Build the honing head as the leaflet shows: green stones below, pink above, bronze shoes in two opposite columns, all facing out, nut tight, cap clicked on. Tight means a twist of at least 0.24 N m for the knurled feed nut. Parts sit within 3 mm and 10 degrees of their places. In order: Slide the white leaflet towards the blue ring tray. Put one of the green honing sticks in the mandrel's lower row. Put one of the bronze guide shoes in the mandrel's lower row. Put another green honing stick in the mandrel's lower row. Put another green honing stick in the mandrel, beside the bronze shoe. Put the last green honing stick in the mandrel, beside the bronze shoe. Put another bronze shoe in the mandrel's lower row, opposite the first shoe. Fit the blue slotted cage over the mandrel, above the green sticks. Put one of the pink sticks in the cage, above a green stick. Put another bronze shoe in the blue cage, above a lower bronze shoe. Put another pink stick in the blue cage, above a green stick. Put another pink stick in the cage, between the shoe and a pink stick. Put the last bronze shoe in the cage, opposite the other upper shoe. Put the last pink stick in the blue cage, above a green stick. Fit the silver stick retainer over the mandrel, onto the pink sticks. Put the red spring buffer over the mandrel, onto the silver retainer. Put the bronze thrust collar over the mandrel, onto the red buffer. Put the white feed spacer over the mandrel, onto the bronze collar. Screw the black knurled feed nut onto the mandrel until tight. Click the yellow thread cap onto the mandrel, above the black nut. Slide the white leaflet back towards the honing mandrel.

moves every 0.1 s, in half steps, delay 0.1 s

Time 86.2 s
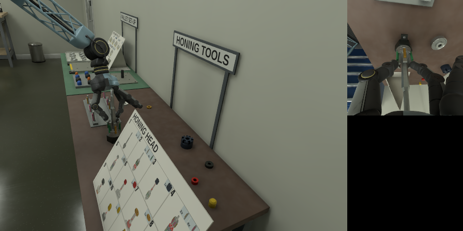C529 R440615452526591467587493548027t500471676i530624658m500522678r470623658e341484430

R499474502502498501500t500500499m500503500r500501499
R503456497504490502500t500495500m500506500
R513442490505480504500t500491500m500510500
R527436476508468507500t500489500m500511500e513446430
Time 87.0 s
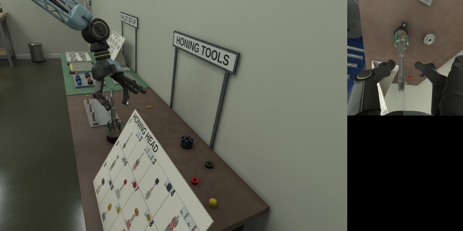C529 R448596446527595484568493573054t500461676i530623659m500538678r470625657e346468408

R569452474503452508500
R577454480500450504500
R583456488499450502500
R588454497498448499500
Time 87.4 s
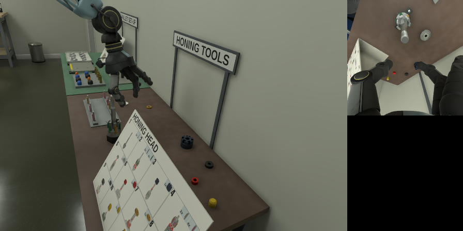C529 R463586440526597495537495593064t500455676i530623659m500543678r470625657e357463395

R598450499498444495500
R604448506499444491500
R605446508501442487500
R602448509502444484500
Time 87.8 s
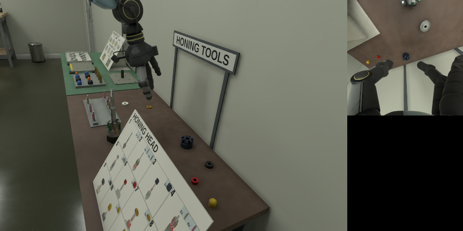C529 R484575441528596505496496600064t500455676i530623659m500543678r470625657e369464390

R598450510505446483500
R593454510507448483500e551512475
R587464509509452482500
R582476510509454482500
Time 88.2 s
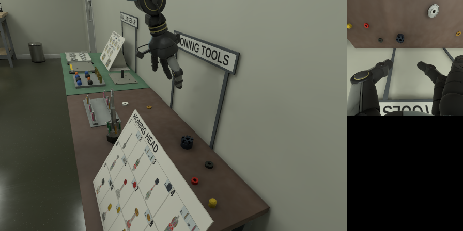C529 R506564443534592520455497589064t500455676i530623659m500543678r470625657e381466385

R571496507510462487500
R549514507508474490500e545518486
R521514506e519510497
Re503502499
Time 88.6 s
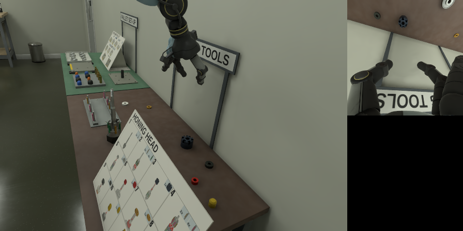C529 R520562445534588534433497575064t500455676i530623659m500543678r470625657e393471380

R496500498503500499500
hold
hold
R499500502
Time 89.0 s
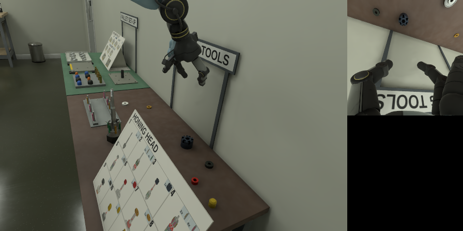C529 R521563445535586537431497572064t500455676i530623659m500543678r470625657e394471380

hold
R500504500
R500516500e501504513
R502534501e505508515
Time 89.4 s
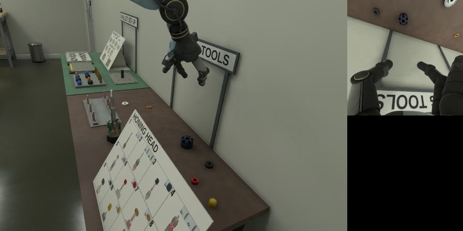C529 R521563445535586537431497572064t500455676i530623659m500543678r470625657e394471380

R503562503500498500500e517512511
R504588500500496500500e527520513
R506612500501496498500e533528520
R506624502501496498500e538536524
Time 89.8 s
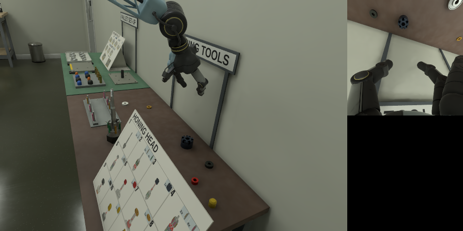C529 R522576445534586537430497571064t500455676i530623659m500543678r470625657e397474383

R504628502501496498500e544542524
R504624500501496498500e543544528
R504614502e541546527
R504604502501498498500e540544523
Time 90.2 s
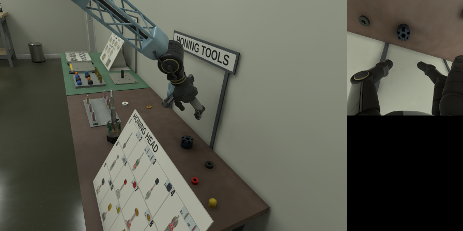C529 R523603446534586538428497569064t500455676i530623659m500543678r470625657e406483389

R504590500501498498500e535540521
R503572499501498498500e528534516
R500552500e519526512
R501532498e513516505
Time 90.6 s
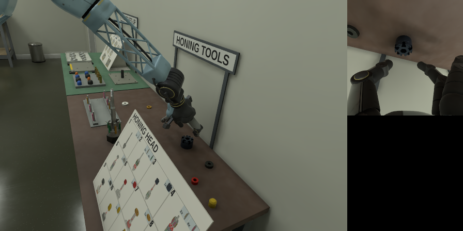C529 R524623446534586539427498568064t500455676i530623659m500543678r470625657e414492394

R500514500e506506500
Re502502501
hold
hold
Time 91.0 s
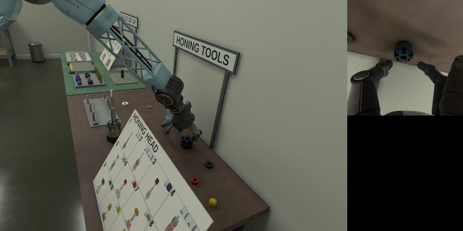C529 R524627446534585539427498568064t500455676i530623659m500543678r470625657e415494394

hold
R498512495e503506503
R499524491t500502500i500502498m500498500e510510502
R499530491502500501500t500505500m500495500e513514501
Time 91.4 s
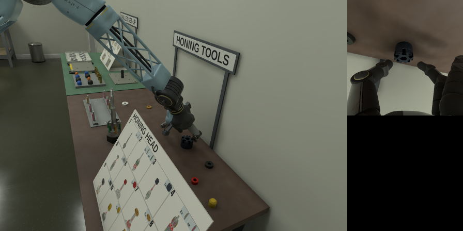C529 R524629445534585539427498568064t500455676i530623659m500543678r470625657e416494395

R500526494e511514505
R499520497t500505500m500495500
R499512502t500505500m500495500
Rt500505500m500495500
